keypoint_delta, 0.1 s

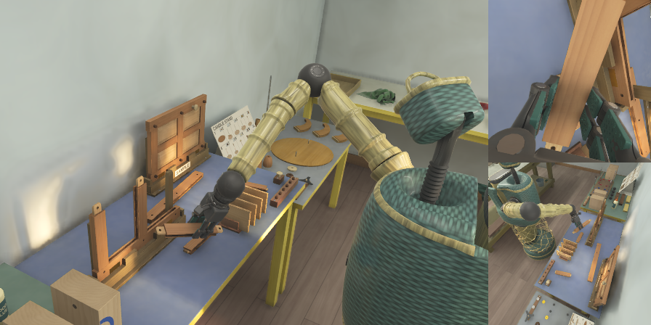R -80 880 1193, -41 89 21, -39 -38 84, 41. Base. Camera 995, 4 46 89, 100 -8 0

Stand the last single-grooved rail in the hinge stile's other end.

R507492506466483522489489502 B500500500
